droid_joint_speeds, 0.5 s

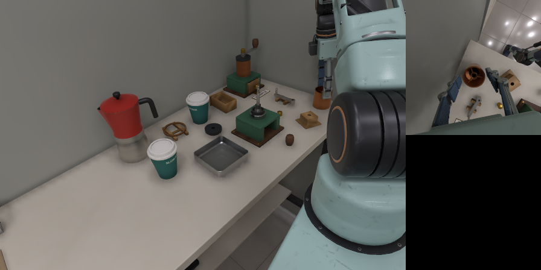R joints 61 52 -10 74 3 55 -98, 240 -574 72, -9 -5 -99, -49 87 0, 71. Torso joints 407. Base. Camera 29 334 543, 53 -61 -59, -80 -60 -10

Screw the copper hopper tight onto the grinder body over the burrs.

[0.00, 0.03, 0.01, 0.01, 0.00, -0.04, 0.00, 0.49, 0.000, 0.000, 0.000, 0.000]
